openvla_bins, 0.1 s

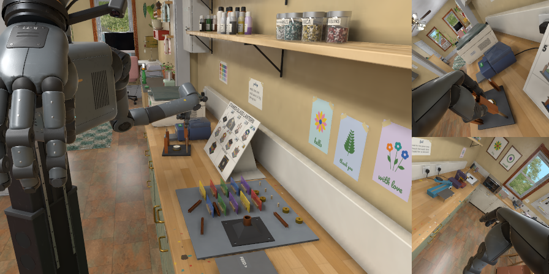R -160 15 358, -1 94 33, 19 32 -93, 96, tips 17 -13 122, 29 106 123, 6 107 125, -18 107 121. L -105 -66 1704, -2 94 35, 32 34 -88, 3, tips 16 -31 123, 24 -58 125, 6 -45 64, -14 -43 57. Base. Camera 660, 0 -95 -32

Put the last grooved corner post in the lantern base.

128 128 128 128 128 128 255 128 128 128 128 128 128 128 128 128 128 128 128 127 134 130 128 128 128 0 128 128 128 128 128 128 128 128 128 128 128 128 128 128 128
